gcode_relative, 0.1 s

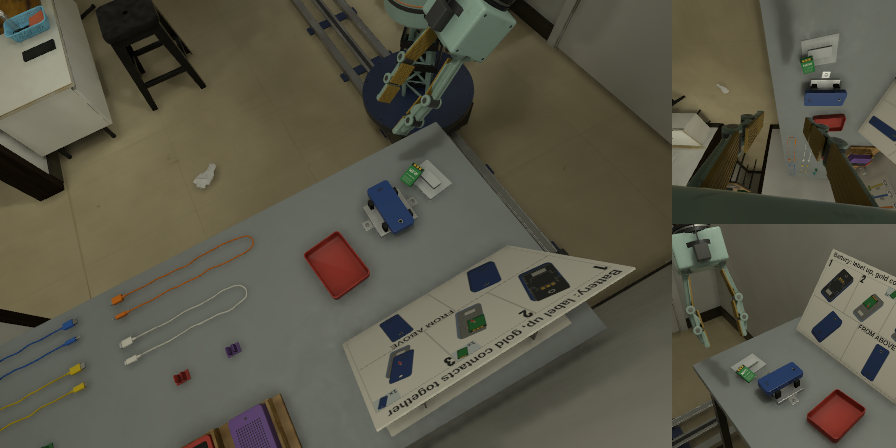R 723 52 968, 33 -48 -82, 83 55 1, 80. Base. Camera 1228 150 1569, -35 -22 -91, -28 95 -13

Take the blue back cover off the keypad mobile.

G91 G1 X5.8 Y0.3 Z-5.0 A2.7 B0.6 C-4.2 S68.3
